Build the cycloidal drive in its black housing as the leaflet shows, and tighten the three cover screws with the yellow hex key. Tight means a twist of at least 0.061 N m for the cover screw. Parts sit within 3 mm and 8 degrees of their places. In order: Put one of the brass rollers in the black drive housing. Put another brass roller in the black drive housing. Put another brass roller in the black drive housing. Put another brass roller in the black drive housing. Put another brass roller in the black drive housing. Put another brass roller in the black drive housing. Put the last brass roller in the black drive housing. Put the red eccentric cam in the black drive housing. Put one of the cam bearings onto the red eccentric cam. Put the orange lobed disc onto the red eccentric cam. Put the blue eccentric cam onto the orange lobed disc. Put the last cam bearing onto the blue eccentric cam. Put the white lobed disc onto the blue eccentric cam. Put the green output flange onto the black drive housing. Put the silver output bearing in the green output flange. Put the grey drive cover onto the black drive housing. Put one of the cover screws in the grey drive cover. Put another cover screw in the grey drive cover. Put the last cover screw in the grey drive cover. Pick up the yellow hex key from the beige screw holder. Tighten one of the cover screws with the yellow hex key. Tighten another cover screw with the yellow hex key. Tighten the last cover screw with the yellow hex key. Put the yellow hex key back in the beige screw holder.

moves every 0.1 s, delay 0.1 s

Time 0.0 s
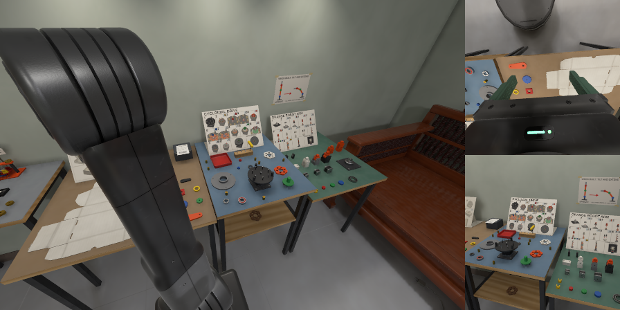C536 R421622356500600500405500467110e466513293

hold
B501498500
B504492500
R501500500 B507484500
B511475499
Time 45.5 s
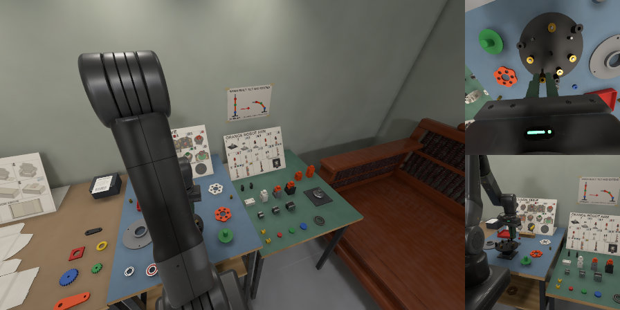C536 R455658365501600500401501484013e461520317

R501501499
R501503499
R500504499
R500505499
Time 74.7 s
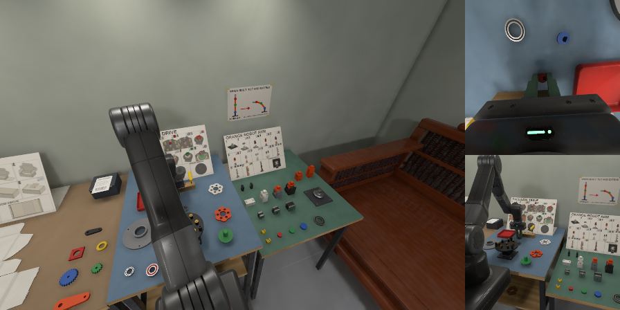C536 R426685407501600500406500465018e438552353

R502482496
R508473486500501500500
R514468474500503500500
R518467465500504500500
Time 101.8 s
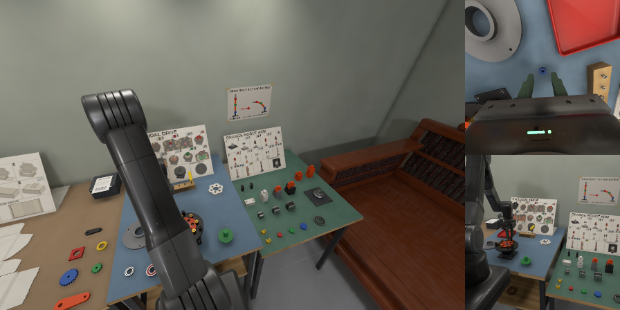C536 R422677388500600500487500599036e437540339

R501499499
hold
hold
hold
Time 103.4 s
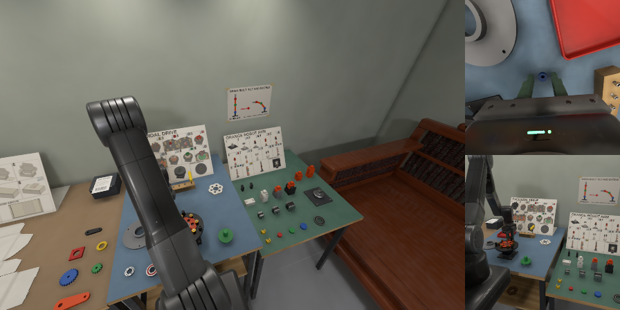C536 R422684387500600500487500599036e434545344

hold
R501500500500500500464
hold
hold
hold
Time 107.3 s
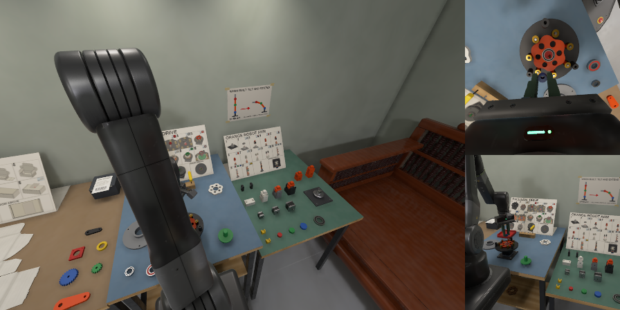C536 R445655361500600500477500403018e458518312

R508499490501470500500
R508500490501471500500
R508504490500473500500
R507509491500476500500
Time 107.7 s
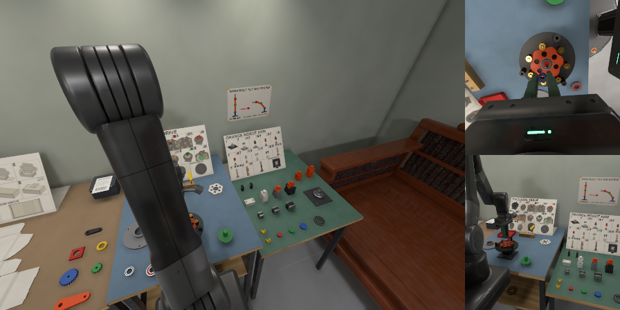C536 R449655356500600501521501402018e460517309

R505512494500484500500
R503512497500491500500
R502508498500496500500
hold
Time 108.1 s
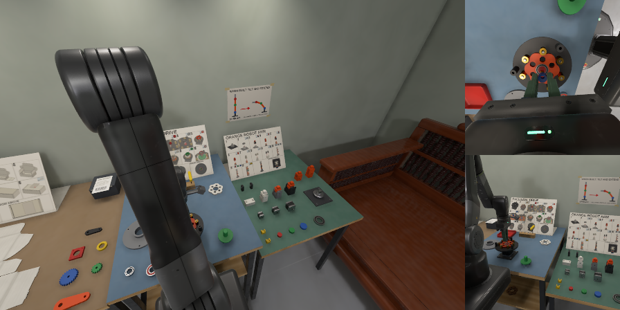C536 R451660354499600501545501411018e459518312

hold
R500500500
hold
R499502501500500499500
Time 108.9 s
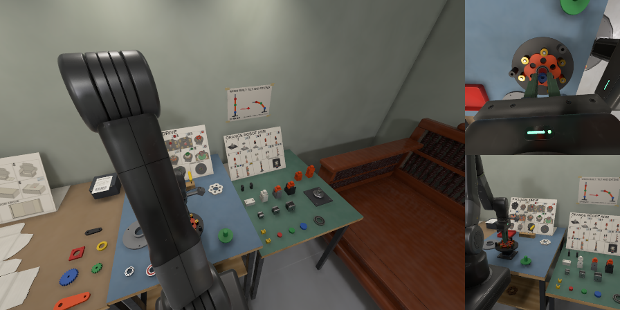C536 R451662354501600501546500411018e457520314

R500505499
R500505500
R500505500
hold
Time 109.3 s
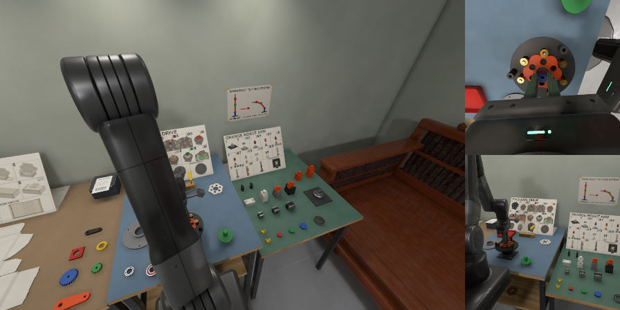C536 R451664354501600501546500411018e455521317

hold
R500501500500500500518
hold
hold
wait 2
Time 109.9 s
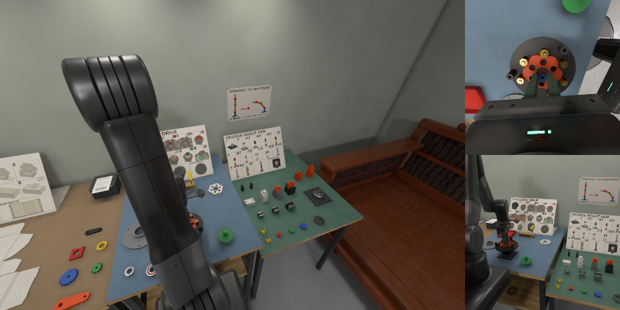C536 R451665354501600500546500411022e455521317

hold
hold
hold
R500492499
R499484498
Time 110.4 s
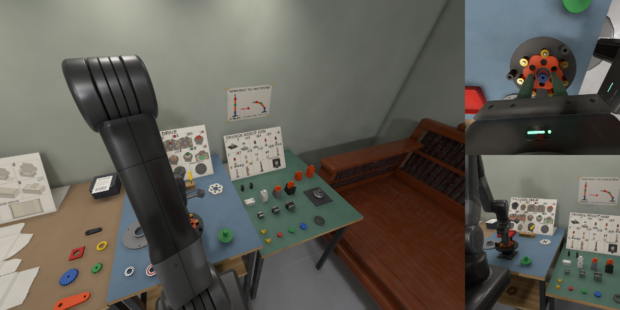C536 R451665354501600500546500411036e455521318

R493478493500504500500
R485478487500509500500
R472488479500515501500
R463500471500520501500
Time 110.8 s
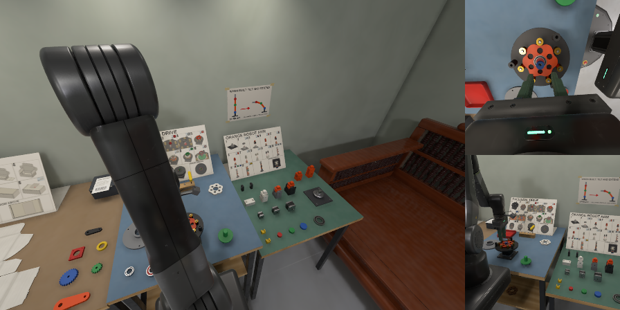C536 R446656350501600501538500407036e458517308

R459509468500522501500
R459514468499522501500
R460517469499522501500
R460519469499522501500
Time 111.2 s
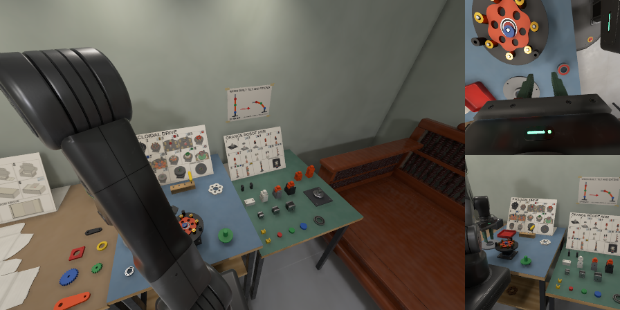C536 R428660337500600501506501400036e450518303

R460520469500522501500
R461521470500521501500
R466523473499518501500
R473525479499515501500
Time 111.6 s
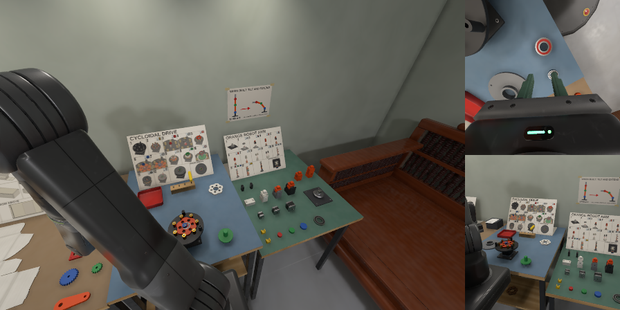C536 R411669325500600501475501403036e434523299

R484522488500509501500
R494517495500504501500
R500509499
hold
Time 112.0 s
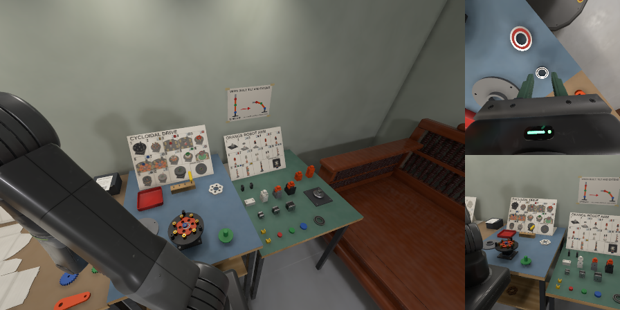C536 R405678320500600501464501407036e422530298

hold
hold
R499505501499500500508
R499510501
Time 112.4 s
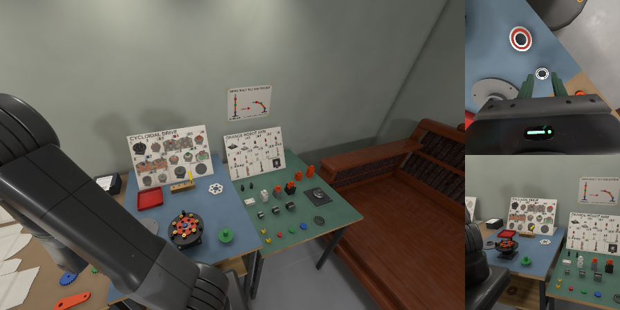C536 R405678320499600501464500407036e421530298

R499513501
R500512500
R501509500
R501506500500499500500
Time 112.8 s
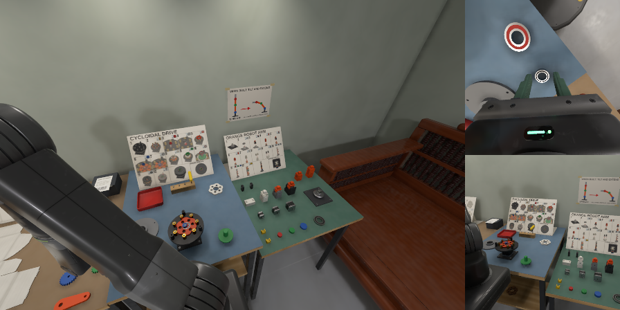C536 R404683320500600500464500407044e416535300

R501503500
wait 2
R501499500500500500460
R501499500500500500460
R501500500500500500460
hold
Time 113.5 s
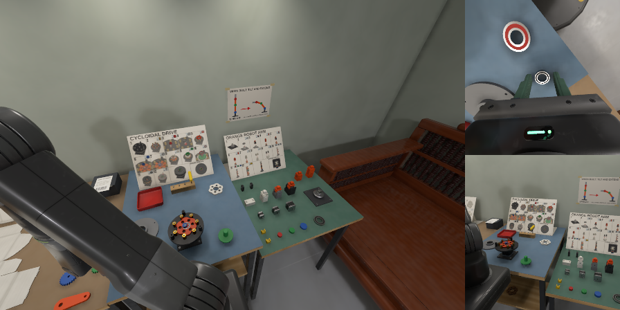C536 R404684321500600500465500406044e414536301

hold
R501499500500500500471
hold
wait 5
R502492500
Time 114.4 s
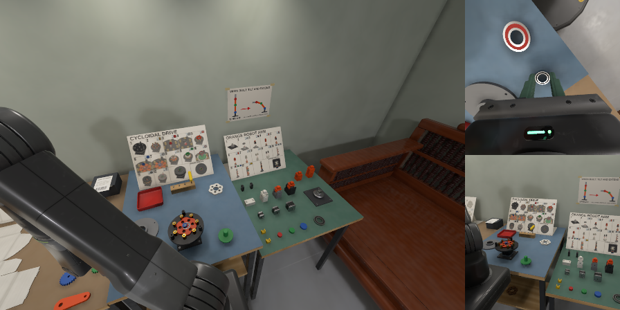C536 R404685321500600500465500406029e414536301

R504483502500501501500
R513473508500503501500
R523467515500505500500
R531467522500506500500
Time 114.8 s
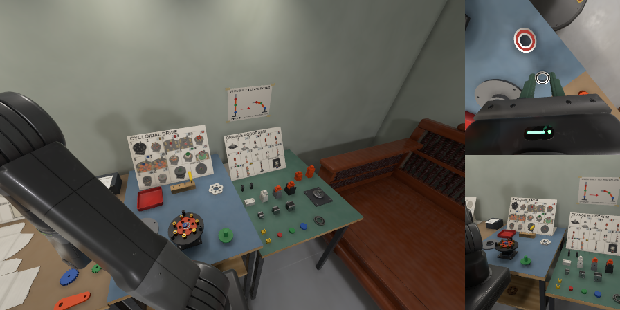C536 R408676323499600500462499408029e422531300

R535470525500507500500
R537471526500508499500
R538472527501508499500
R539475528501509499500
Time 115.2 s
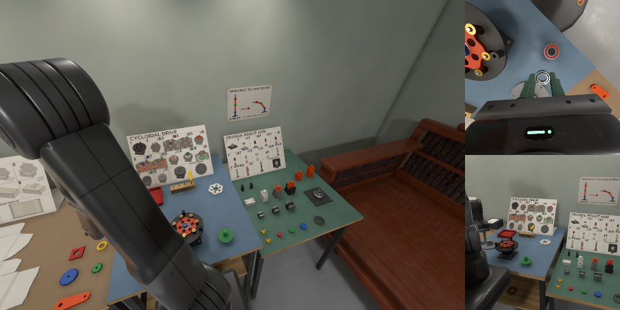C536 R423663333499600499452499412029e442521302

R541478529501509499500
R542483530500509499500
R542489530500509500500
R537497527501508500500
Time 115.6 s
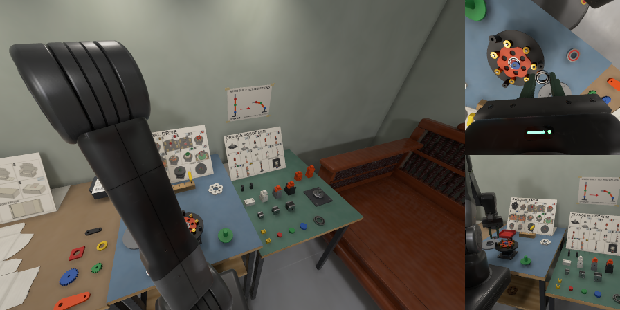C536 R440654346499600499441499419029e457516302

R530504522501506499500
R518511514501504499500
R507513506
R502508501
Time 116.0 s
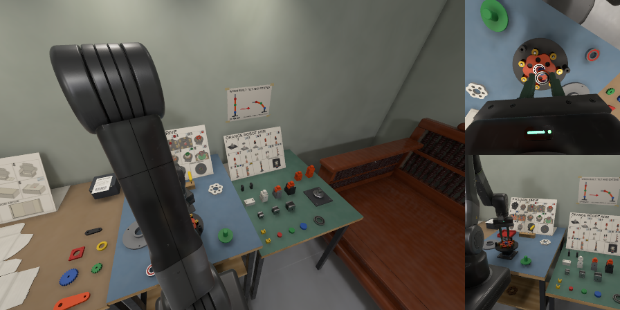C536 R451657353499600500434500424029e461517308

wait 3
R500500500
hold
R499501500
hold
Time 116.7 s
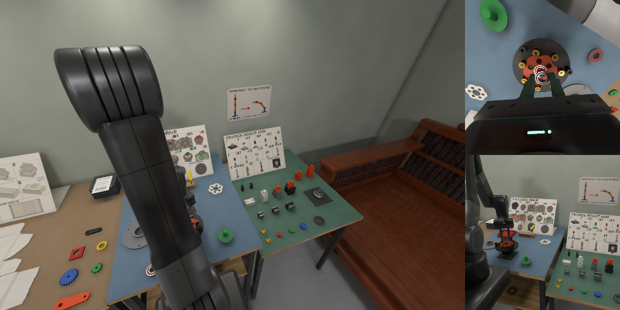C536 R451658354499600501435500424029e460518311

R500500500
hold
hold
hold
R500501500498500503500
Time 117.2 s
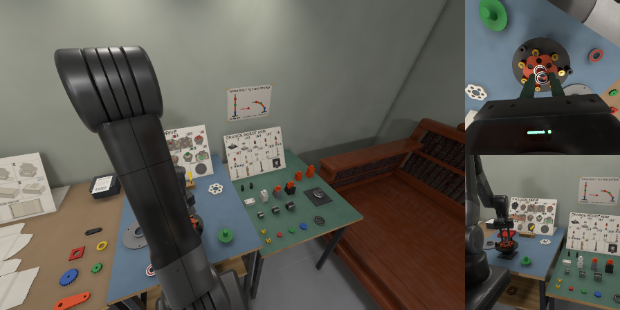C536 R451658354499600501435500424029e459518311

R501504500497500506500
R502505501496501507500
R502504500496500507500
R501504500497500507500
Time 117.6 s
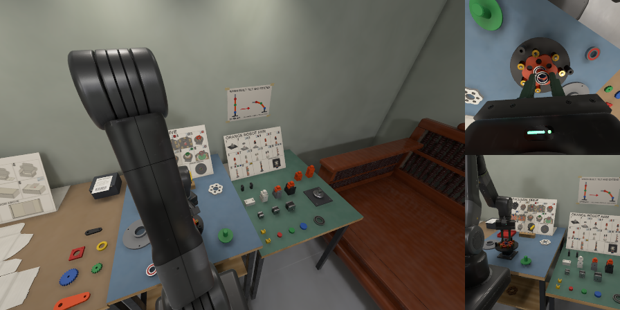C536 R451660354491600496434491425029e460519314

R501504500
R500504500
R499503499
R498501499
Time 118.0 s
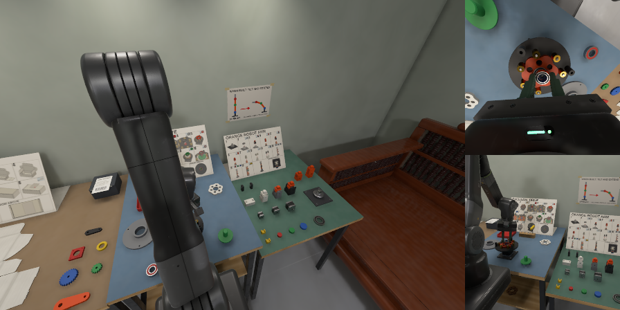C536 R451662354486599494435486425029e461520318

R498500499
R499500499
R499501499
R500502499501500498500
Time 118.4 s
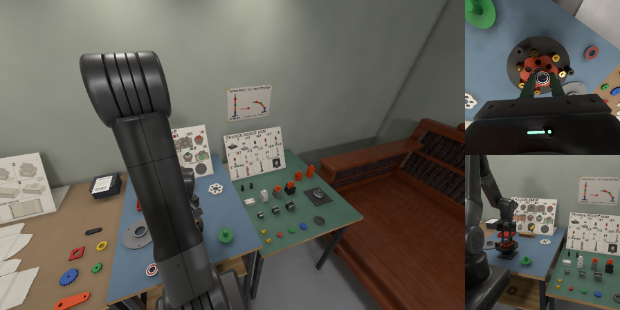C536 R450662354486599494435487425029e461520318

R500502499502500494500
R501503499503500490500
R501503499504500491500
R500504499503500494500
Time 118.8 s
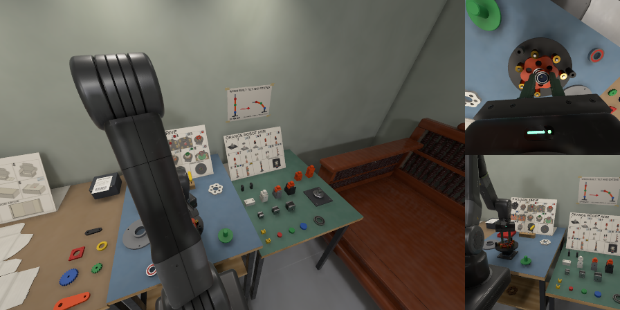C536 R451664354497600497434496425029e458520317

hold
R501501500
hold
hold
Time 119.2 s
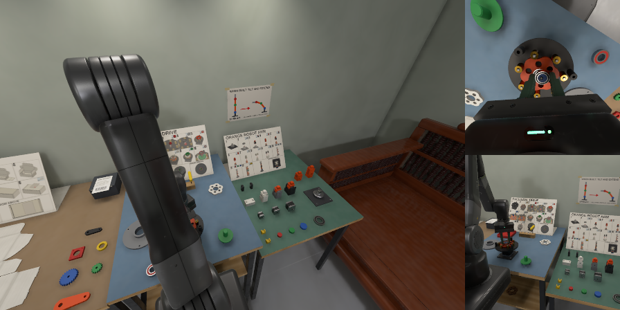C536 R451665354500600499434500425029e455521318

hold
R500500500500500500510
R500500500500500500509
hold
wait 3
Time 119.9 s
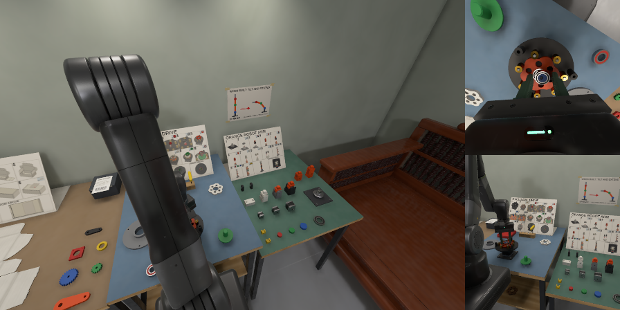C536 R451665354500600499434499425038e455521318

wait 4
R501499499
hold
hold
R500500499
hold
R500499499
R501493500
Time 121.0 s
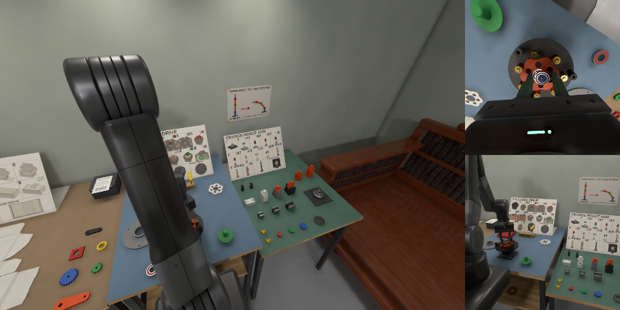C536 R451665354500600499434499425038e455521317

R501485501
R504479508
R508478516500499500500
R507485514
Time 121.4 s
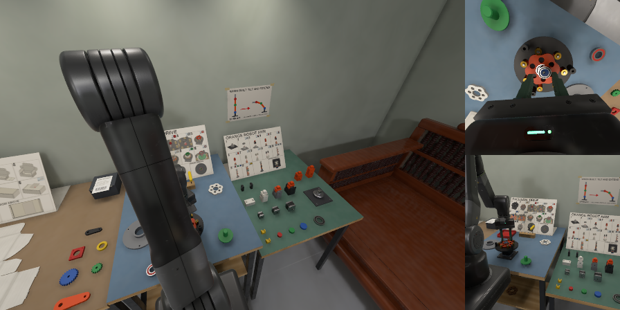C536 R452658356500600499434499425038e459519313

R503494506
hold
hold
R509501521501499500540
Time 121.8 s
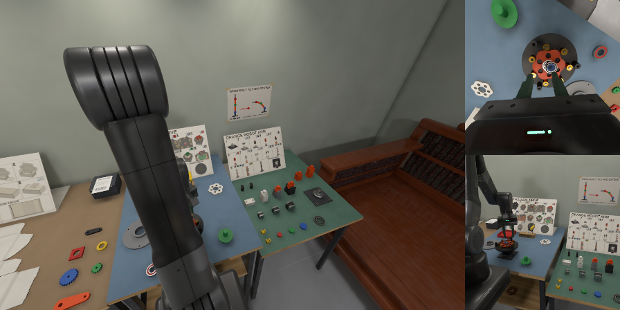C536 R453655359500600499435499424038e462518312

R518503542501498500540
R522505552500498500540
R522507551500498500540
R521510550501498500531
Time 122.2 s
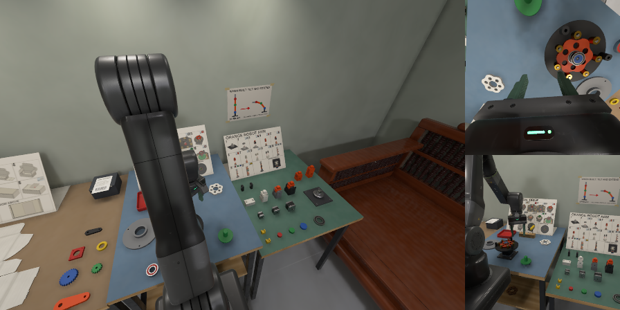C536 R460657376500600499437499423072e463521322

R521514549501498500500
R521517549
R520517549501498500500
R520517548501498500500
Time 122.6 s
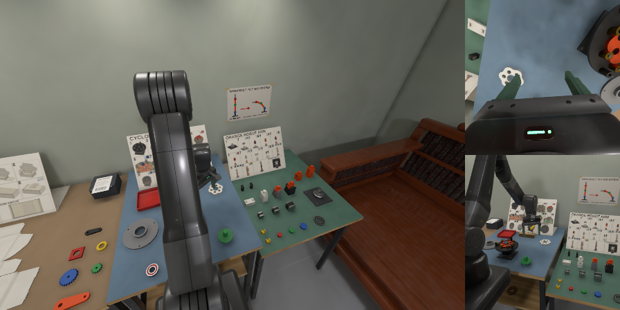C536 R469663398499600500439499421092e465530339

R520517546501498500500
R518520541501498500500
R514523534
R508521520
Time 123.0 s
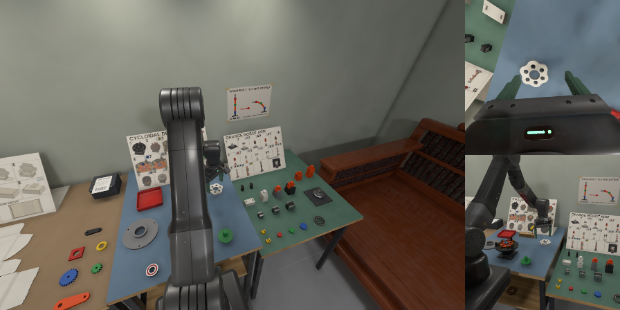C536 R478672417499600500441499419092e469542354

R503516508
R501508501
hold
hold
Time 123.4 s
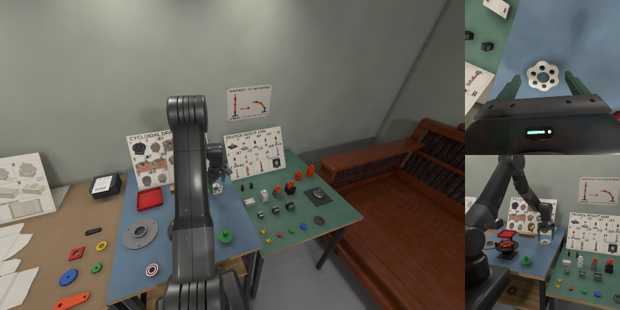C536 R479678420499600500441500419092e470549361

hold
R499499499500499500500
R499500499
R499504499
R499509499500500499500
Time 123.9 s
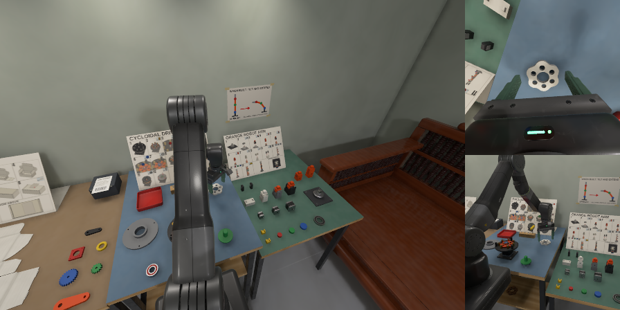C536 R479678420499600500442500419092e470549361

R499512499
R499512499
R500509499
R500506499
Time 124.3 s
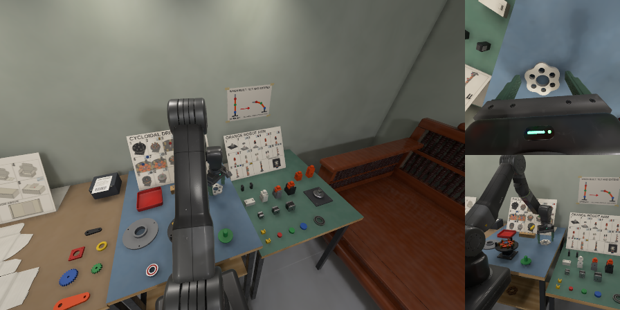C536 R479683420500600500442500419092e469552363

hold
hold
hold
hold
R500499500500499500460
